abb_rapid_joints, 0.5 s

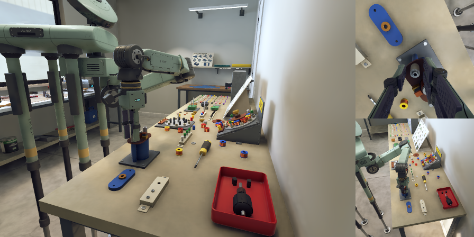R joints 3 109 73 119 66 95 17, 381 -360 110, 0 0 -100, -60 80 0, 30. Torso joints 617. Base. Camera 509 -975 331, 3 96 -26, 100 -3 1
MoveAbsJ [2.8,108.9,73.4,118.8,65.5,94.9,17.5], vmax, fine, tool0;
g_MoveTo 30.1;
Set_torso [617.1];
Set_base [0.0,0.0,0.0];

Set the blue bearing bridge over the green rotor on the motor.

MoveAbsJ [9.7,112.7,73.9,108.8,63.2,96.9,5.5], vmax, fine, tool0;
g_MoveTo 56.2;
